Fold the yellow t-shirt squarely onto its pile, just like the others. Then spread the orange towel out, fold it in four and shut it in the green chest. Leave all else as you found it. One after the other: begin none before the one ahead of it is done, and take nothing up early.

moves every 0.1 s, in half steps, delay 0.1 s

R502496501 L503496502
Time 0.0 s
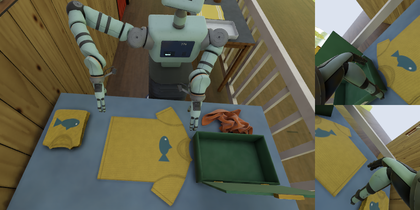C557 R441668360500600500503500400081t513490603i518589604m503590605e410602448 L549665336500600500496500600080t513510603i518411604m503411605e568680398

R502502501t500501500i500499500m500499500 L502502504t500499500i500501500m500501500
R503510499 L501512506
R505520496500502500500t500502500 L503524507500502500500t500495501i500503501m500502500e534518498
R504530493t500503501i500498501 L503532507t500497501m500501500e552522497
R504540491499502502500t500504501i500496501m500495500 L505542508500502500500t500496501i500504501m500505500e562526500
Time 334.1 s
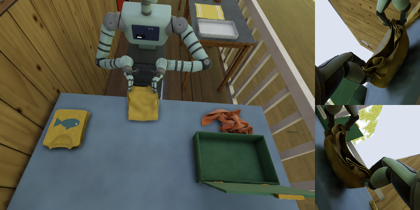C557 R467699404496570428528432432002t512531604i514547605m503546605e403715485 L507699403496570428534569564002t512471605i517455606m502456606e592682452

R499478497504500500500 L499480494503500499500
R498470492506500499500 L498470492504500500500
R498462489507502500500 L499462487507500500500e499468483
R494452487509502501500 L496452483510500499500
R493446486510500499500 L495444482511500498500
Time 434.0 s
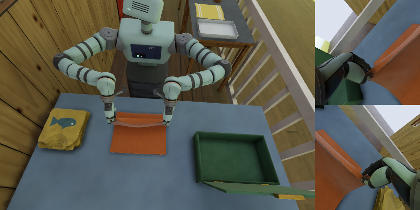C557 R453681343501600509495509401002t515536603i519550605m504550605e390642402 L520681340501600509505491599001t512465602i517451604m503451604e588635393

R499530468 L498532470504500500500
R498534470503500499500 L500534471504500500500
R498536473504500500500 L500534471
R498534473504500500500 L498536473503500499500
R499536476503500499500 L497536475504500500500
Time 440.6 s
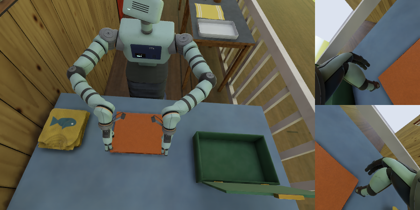C557 R451696318500600509495509401048t513509604i518569605m503569605e403654394 L518696312501600509505491599047t513491605i518431606m503431605e573649385

B477521501
B470527501
B470527501
B477521501
B489510501
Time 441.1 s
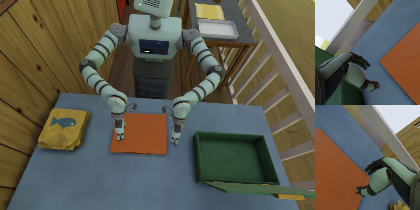C557 R466695331500600508495508400048t513509604i518569605m503569605e415653405 L533695327500600508505492600047t513491605i518431606m503431605e586648397

hold
hold
hold
hold
hold
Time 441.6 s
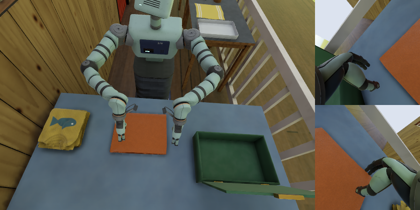C557 R466697330501600509495509401048t513509604i518569605m503569605e418654408 L532697326501600509504491599047t513491605i518431606m503431605e587649399

hold
hold
hold
hold
R503496507498496499500t500499500i500501500m500501500 L503494507
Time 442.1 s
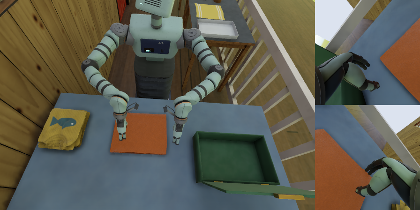C557 R466696331500600509495509401048t513509604i518569605m503569605e418654408 L533696326501600509504491599047t513491605i518431606m503431605e588649399

R506496509497490501500t500498500i500503500m500503500 L507492512497500501500
R508498510497482501500 L510490514496500500500
R511502509496478500500t500498500 L514490516496500500500
R514504511496474500500t500497500i500502500m501502500 L516488520496500500500
R516504512496468500500 L516486522494500501500
